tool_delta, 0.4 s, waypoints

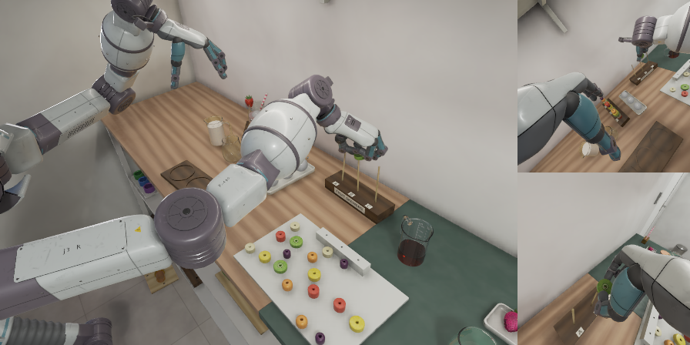R 228 577 801, 14 95 26, 85 2 -53, 15, tips 25 33 133, 26 81 135, 9 56 78. L -214 358 955, 0 100 0, -95 0 -32, 119, tips 21 14 152, 30 -130 154, 6 -130 154. Base. Camera 756, -7 60 80, 99 11 0

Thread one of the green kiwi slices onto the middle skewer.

R510491513501500500485t500503498i501495498m500500500 L500500500 B500500500
